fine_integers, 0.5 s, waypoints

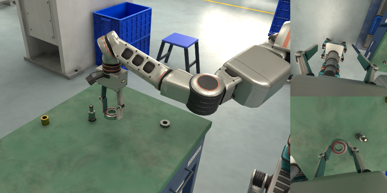R 400 -750 94, 2 -1 -100, 0 -100 1, 61. L 419 -15 302, 0 0 -100, 0 -100 0, 144. Camera 1029 -204 718, -70 -45 -56, -56 83 5
39974,-75005,9418,31275,-24,239,6105,41891,-1530,30241,-31412,-34,37,14400

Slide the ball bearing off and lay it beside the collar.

39779,-62308,5668,31414,-4,5,5115,41870,-1481,30257,-31431,-40,12,14400
